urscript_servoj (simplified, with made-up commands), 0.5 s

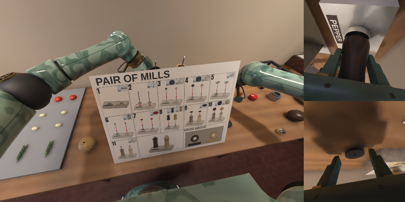R joints 66 79 -67 109 97 -51 9, 527 -363 29, 51 33 -79, -53 85 0, 58. L joints 92 8 -81 67 126 -77 -21, 560 -94 96, -5 -60 -80, 100 -10 1, 51. Torso joints 281. Base. Head -9 51. Camera 165 -13 430, 62 -10 -77, -16 -99 0
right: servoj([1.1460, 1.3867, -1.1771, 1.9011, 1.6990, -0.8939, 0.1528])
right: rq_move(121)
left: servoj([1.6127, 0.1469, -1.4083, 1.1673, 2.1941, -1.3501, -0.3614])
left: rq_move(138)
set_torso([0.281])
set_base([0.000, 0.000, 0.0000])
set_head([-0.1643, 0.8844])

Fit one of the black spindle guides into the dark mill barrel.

right: servoj([1.1428, 1.3192, -1.1816, 1.8506, 1.6578, -0.8963, 0.1722])
left: servoj([1.5921, 0.1460, -1.4101, 1.1631, 2.1766, -1.3363, -0.3761])
left: rq_move(160)
set_base([0.000, 0.000, 0.0003])
set_head([-0.1627, 0.8842])
